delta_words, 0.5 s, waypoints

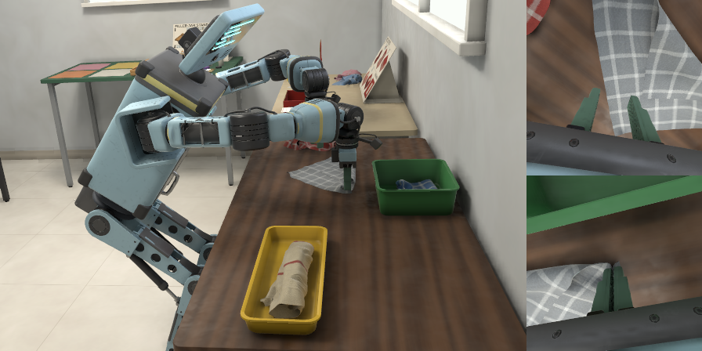R 211 620 1520, 0 100 0, -11 1 -99, 2. L 145 561 1765, 0 100 1, 35 1 -94, 40. Base. Camera 645, -2 35 93, 100 6 0

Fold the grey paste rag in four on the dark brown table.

R right 0 open 1 L left 68 up 12 near 49 ccw 16
